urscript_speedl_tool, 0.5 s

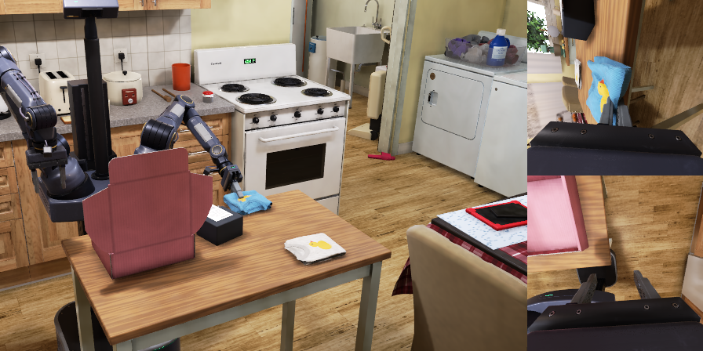R -637 722 1597, 0 100 0, -87 0 -50, 67. L -63 930 2010, 43 49 -76, -24 87 43, 6. Base. Camera 943, 1 38 92, 100 -3 0

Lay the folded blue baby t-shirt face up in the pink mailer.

speedl(in_tool([0.000, 0.000, 0.000, 0.00, 0.00, 0.00]), a=5) # right
rq_move(101) # right
speedl(in_tool([-0.001, -0.047, -0.021, 0.01, 0.00, 0.00]), a=5) # left
rq_move(240) # left
set_base([0.000, 0.000, 0.000])
